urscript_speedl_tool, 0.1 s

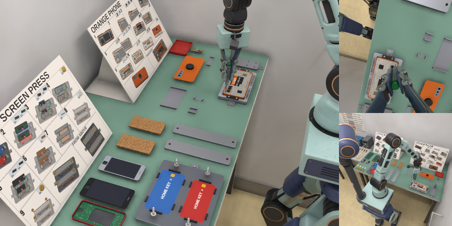R 217 836 1201, 1 100 0, -98 1 -20, 11. Base. Camera 933, 1 64 76, 100 -2 0

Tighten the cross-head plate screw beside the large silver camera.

speedl(in_tool([-0.003, -0.004, 0.000, 0.01, 0.00, 2.01]), a=5)
rq_move(255)
set_base([0.000, 0.000, 0.00])
